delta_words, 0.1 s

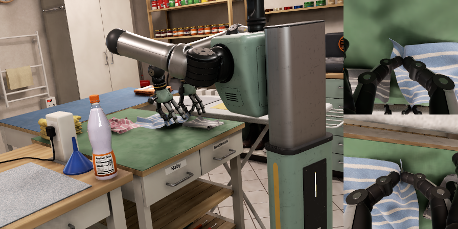R 40 450 1877, -3 100 -6, 85 -1 -52, 0, tips 0 -10 144, 23 78 145, 0 7 145, -23 78 145. L -67 425 1675, 9 99 10, -75 0 66, 0, tips 0 12 146, 23 -78 145, 0 -4 148, -23 -87 141. Base. Camera 1347, -2 24 97, 99 10 0

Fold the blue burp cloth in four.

R right 0 tipaway 0t500508497i500500500m500489495r500500500 L right 0 open 1t500487494i500500500m500520490r500500500 B500500500
